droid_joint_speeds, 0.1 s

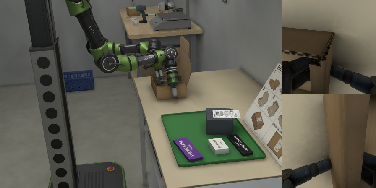R joints -18 13 79 -32 -98 -73, 534 -122 829, 7 14 -99, 1 99 14, 7, tips 0 -3 123, 12 21 129, -12 22 129. L joints -18 4 90 -31 -97 -73, 498 124 830, 13 -16 -98, 2 99 -16, 2, tips 0 8 122, 12 -11 130, -12 -11 129. Torso joints 701. Base. Camera 210 -1882 1589, 8 92 -38, 99 -11 -5

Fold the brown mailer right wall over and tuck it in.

[0.00, 0.00, 0.00, 0.00, 0.00, 0.00, 1.00, 0.000, 0.017, -0.006, 0.000, -0.017, -0.003, 0.000, 0.000, 0.000, -0.01, -0.01, 0.01, 0.00, -0.01, 0.00, 1.00, 0.000, 0.000, 0.000, 0.000, 0.000, 0.000, 0.000, 0.000, 0.000, 0.000, 0.000, 0.000, 0.00]
